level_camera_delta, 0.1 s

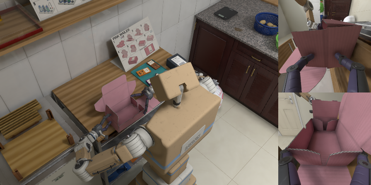R -23 1428 1153, -71 37 -60, -64 0 77, 126, tips 0 -91 137, 0 94 136. L -191 1396 1013, 56 9 83, -5 100 -7, 57, tips 0 37 147, 0 -37 147. Base. Camera 1484, 0 75 67, 100 0 0

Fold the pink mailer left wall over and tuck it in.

R498500497500500500500t500504503i501492505 L501496498487505509498t500498500i500501500 B500500500
